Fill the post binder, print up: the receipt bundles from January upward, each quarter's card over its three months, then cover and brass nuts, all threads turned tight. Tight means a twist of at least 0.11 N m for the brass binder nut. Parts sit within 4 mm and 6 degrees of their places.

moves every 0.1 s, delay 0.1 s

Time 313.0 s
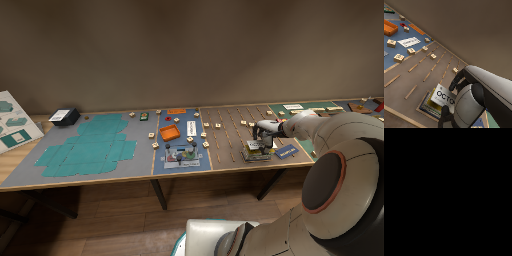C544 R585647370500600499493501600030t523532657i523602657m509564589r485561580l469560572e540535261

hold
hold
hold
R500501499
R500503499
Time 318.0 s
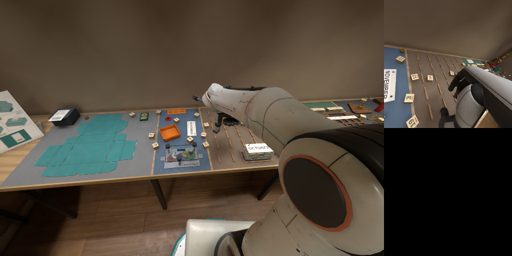C544 R535636394500600500573499568034t522528662i522605664m509562605r486557594l470556584e536537275

R454500523499524501500
R454500523499523501500
R455501523499523501500
R457501521499522501500
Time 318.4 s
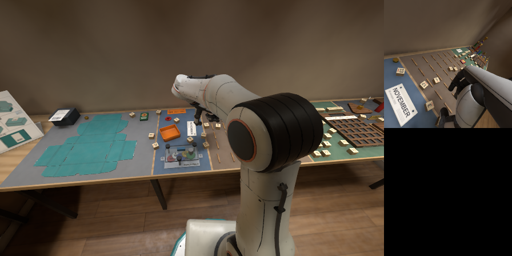C544 R514636404501600501593499538034t522528662i522605664m509562605r486557594l470556584e523546297

R459503521499521501500
R465512517500517501500
R473525513500513501500
R485529507500509502500
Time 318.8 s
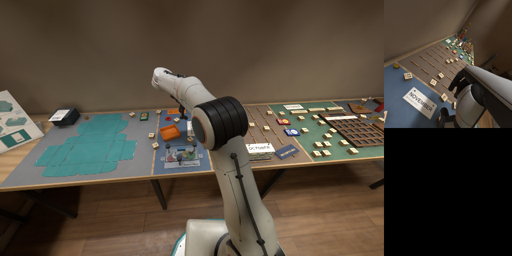C544 R497640412501600500600499509034t522528662i522605664m509562605r486557594l470556584e511561315

R496524503
R501514500
R502506499
hold
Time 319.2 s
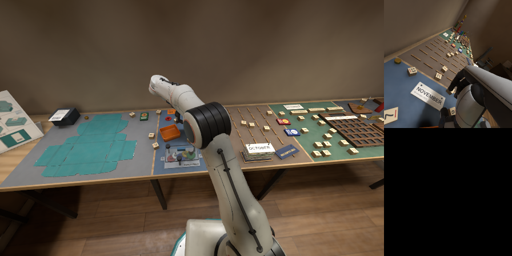C544 R494650414500600500600500503034t522528662i522605664m509562605r486557594l470556584e509564317

hold
hold
hold
hold
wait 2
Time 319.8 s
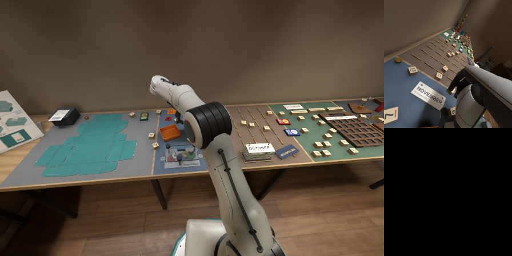C544 R494650414500600500600500504034t522528662i522605664m509562605r486557594l470556584e509564317

R501498499
R502498499
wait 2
R501500500
R503504506
